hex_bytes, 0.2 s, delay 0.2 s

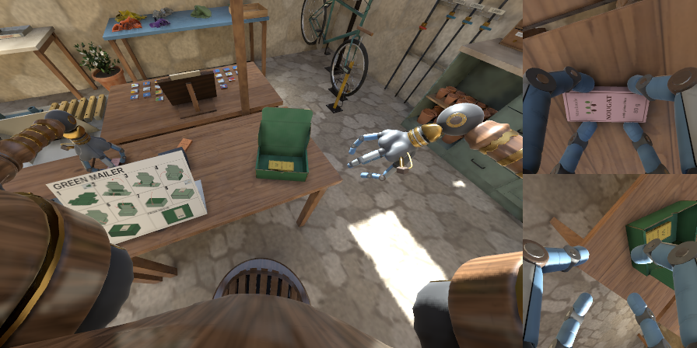R 386 542 423, -47 87 17, -33 -35 88, 80, tips 0 -50 179, 50 0 179, 0 50 179, -49 0 179. L -773 724 548, 0 100 0, -77 0 64, 67, tips 0 44 178, 43 3 177, -3 -43 177, -44 -3 177. Base. Camera 1541, 0 83 56, 100 0 0

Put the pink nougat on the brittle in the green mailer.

8008008008008008009758008008008008008008008008008008008008017FD78F800800800BAE8008008008007F280080D7FF8007FF81B7F7800800800
